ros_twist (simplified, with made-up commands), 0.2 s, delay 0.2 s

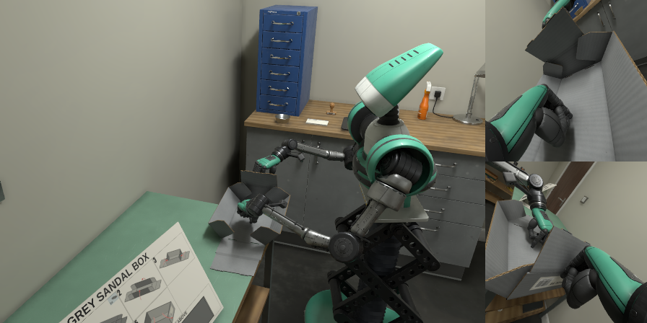R 471 -171 90, 30 28 -91, 65 64 41, 0, tips 21 44 81, 17 51 126, 6 43 74, -10 40 66, -22 39 60. L 502 4 15, 8 -23 -97, -30 92 -24, 0, tips 21 -44 80, 18 -46 124, 7 -43 75, -10 -41 66, -22 -39 60. Base. Camera 438 1374 926, 7 -90 -43, -100 -8 2

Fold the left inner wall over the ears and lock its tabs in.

right_twist: {linear: {x: 0.072, y: -0.182, z: 0.111}, angular: {x: -0.08, y: 0.14, z: -0.46}}
right_gripper: {position: 0.000}
right_thumb: {thumb_x: 0.000, thumb_y: 0.000, thumb_z: 0.000}
right_index: {index_x: 0.005, index_y: -0.022, index_z: -0.006}
right_middle: {middle_x: 0.000, middle_y: 0.000, middle_z: 0.000}
right_ring: {ring_x: 0.000, ring_y: 0.000, ring_z: 0.000}
right_little: {little_x: 0.000, little_y: 0.000, little_z: 0.000}
left_twist: {linear: {x: 0.000, y: 0.000, z: 0.000}, angular: {x: 0.00, y: 0.00, z: 0.00}}
left_gripper: {position: 0.000}
left_thumb: {thumb_x: 0.000, thumb_y: 0.000, thumb_z: 0.000}
left_index: {index_x: 0.000, index_y: -0.005, index_z: 0.000}
left_middle: {middle_x: 0.000, middle_y: 0.000, middle_z: 0.000}
left_ring: {ring_x: 0.000, ring_y: 0.000, ring_z: 0.000}
left_little: {little_x: 0.000, little_y: 0.000, little_z: 0.000}
cmd_vel: {linear: {x: 0.000, y: 0.000}, angular: {z: 0.00}}
